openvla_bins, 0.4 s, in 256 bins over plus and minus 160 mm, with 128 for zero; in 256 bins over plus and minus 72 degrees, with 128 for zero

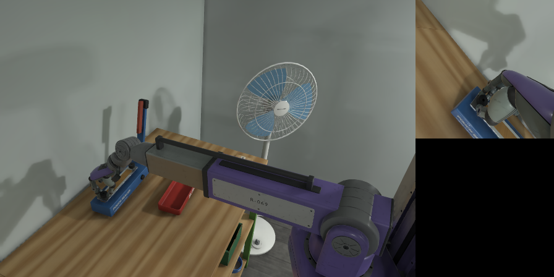R -367 193 1087, -3 83 56, -99 -11 11, 17, tips 15 32 121, 24 64 123, 6 63 122, -8 28 66, -17 31 57. Base. Camera 860, 4 -83 -56

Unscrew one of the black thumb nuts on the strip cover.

128 128 127 131 62 84 5 128 128 128 128 128 128 128 128 128 128 128 126 128 128 128 128 128 128
